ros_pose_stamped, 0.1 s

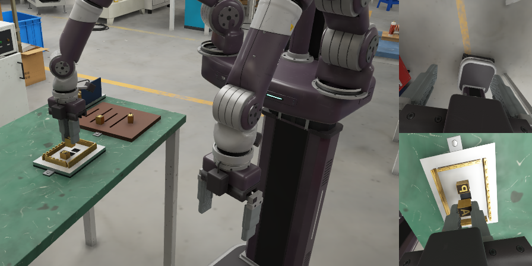R 439 -414 869, -1 0 -100, 33 -94 0, 21. L 484 205 967, 0 0 -100, 0 -100 0, 94. Base. Camera 980 567 1459, -66 -59 -46, -68 73 5
right_pose: {position: {x: 0.4391, y: -0.4142, z: 0.8690}, orientation: {x: -0.986, y: -0.169, z: 0.005, w: 0.001}}
right_gripper: {position: 0.0212}
left_pose: {position: {x: 0.4841, y: 0.2047, z: 0.9672}, orientation: {x: -1.000, y: 0.000, z: 0.001, w: 0.000}}
left_gripper: {position: 0.0940}
base: {forward: 0.0000, left: 0.0000, turn_left: 0.000}

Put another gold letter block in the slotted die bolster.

right_pose: {position: {x: 0.4414, y: -0.4136, z: 0.8528}, orientation: {x: -0.985, y: -0.172, z: 0.001, w: -0.001}}
right_gripper: {position: 0.0002}
left_pose: {position: {x: 0.4837, y: 0.2045, z: 0.9673}, orientation: {x: -1.000, y: 0.000, z: 0.001, w: 0.000}}
